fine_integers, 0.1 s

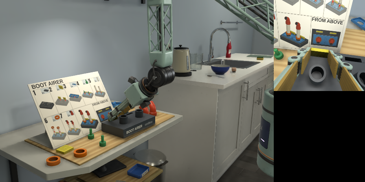R 801 -27 91, 66 -37 -65, -50 -87 0, 53. Base. Camera 486 1211 518, 17 -96 -24, -99 -17 0
80071,-2665,9052,25871,-6876,11899,5310,0,0,0

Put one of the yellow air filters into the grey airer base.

79973,-2671,8619,25881,-6866,11896,4868,-1,-20,-2
